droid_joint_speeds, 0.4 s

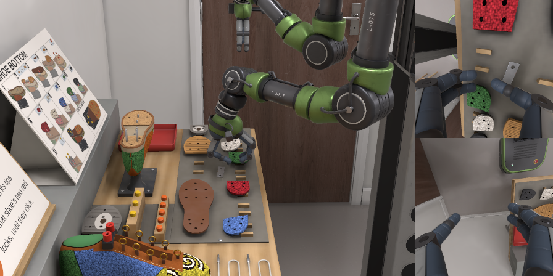R joints 41 -5 132 -30 -98 -142, 305 -490 243, 0 0 -100, 3 100 0, 84, tips 0 -51 145, 12 50 147, -12 50 146. L joints -44 -4 95 -18 -74 -134, 348 -30 30, -26 0 -97, 97 -1 -26, 22, tips 0 20 130, 12 -19 131, -12 -19 131. Torso joints 780. Base. Camera 424 1307 710, 0 -91 -41, -100 1 -1

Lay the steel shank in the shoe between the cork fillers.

[0.00, 0.00, 0.00, 0.00, 0.00, 0.00, 0.33, 0.000, 0.000, 0.000, 0.000, 0.000, 0.000, 0.000, 0.000, 0.000, 0.04, 0.06, -0.20, 0.00, 0.14, 0.00, 0.82, 0.000, 0.000, 0.000, 0.000, 0.000, 0.000, 0.000, 0.000, 0.000, 0.000, 0.000, 0.000, 0.000]
